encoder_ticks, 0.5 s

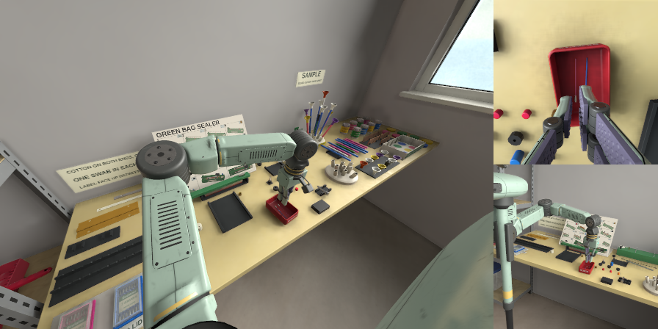R joints 0 107 90 105 79 88 75, 532 -393 74, 9 0 -100, 0 100 0, 8. Torso joints 573. Base. Camera 231 -45 557, 69 -41 -59, -51 -86 0
2052,3261,3068,3244,2944,3045,2897,8,573,0,0,2048

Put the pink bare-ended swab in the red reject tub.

2072,3313,2955,3253,2861,3133,2840,48,572,0,0,2048
